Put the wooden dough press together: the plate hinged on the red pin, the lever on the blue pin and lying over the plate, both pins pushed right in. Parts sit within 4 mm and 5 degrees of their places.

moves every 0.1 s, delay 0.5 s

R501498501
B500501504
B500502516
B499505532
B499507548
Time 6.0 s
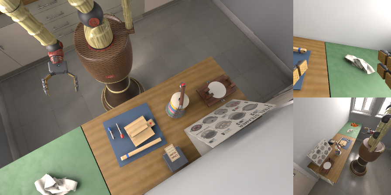C570 R385712333523523405411466470132e369592400

B499509560
B498510569
B498512574
B498512575
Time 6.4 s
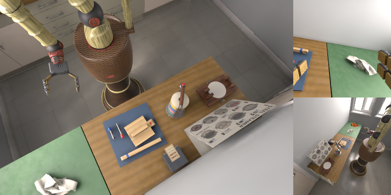C570 R388712332525523406412466468132e370592399

B498511572
B498509564
R499499502 B499508553
B499506539
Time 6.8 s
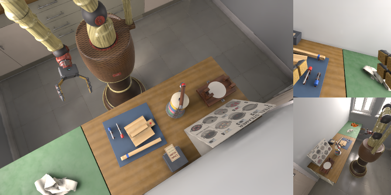C570 R407712329539523411417466455132e379592392

B500504523
hold
hold
hold
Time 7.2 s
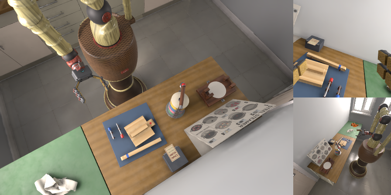C570 R435712329557523422429466438132e393592385

hold
hold
hold
R503503499502497501460
